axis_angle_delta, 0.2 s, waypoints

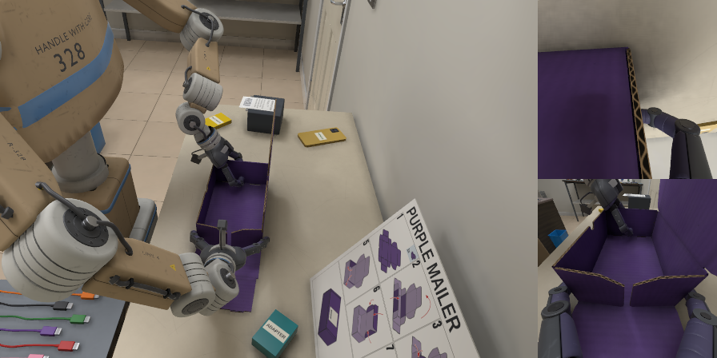R 386 -135 31, 2 88 -47, 100 -3 0, 126, tips 0 -83 141, 0 85 140. L 404 86 15, 58 2 -82, 4 100 5, 5, tips 0 11 127, 0 -10 128. Base. Camera 450 -689 702, 2 75 -66, 100 2 6

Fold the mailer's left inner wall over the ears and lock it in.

right position: 0.0 0.0 0.0; rotation: -0.18 -0.98 0.10 1.0; thumb: 0.0 0.4 0.2; index: 0.0 -0.6 0.3
left position: -0.2 0.0 -1.0; rotation: 0.98 0.22 0.00 1.2; gripper: 0.0; thumb: 0.0 -0.5 -0.2; index: 0.0 0.8 -0.4
base: 0.0 -0.1 0.0
